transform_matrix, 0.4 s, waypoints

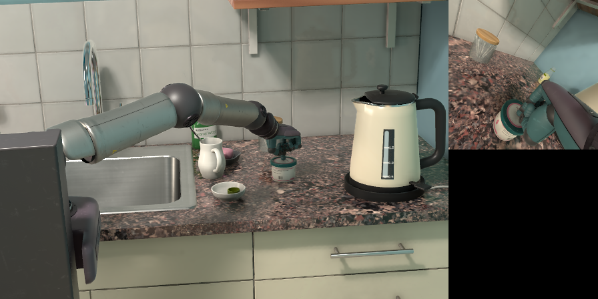R 641 -603 253, 22 -18 -96, 61 -74 28, 0, tips 21 44 80, 18 46 124, 6 43 74, -10 40 66, -23 39 60. Camera -1260 -211 920, 94 -11 -31, -13 -99 -3
matrix: 0.760 0.611 0.221 0.641 0.647 -0.741 -0.177 -0.603 0.056 0.278 -0.959 0.253; gripper: 0.000; thumb: 0.021 0.044 0.080; index: 0.018 0.046 0.124; middle: 0.006 0.043 0.074; ring: -0.010 0.040 0.066; little: -0.023 0.039 0.060

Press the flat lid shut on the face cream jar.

matrix: 0.764 0.611 0.208 0.639 0.643 -0.748 -0.164 -0.600 0.055 0.259 -0.964 0.232; thumb: 0.022 0.044 0.080; index: 0.016 0.052 0.125
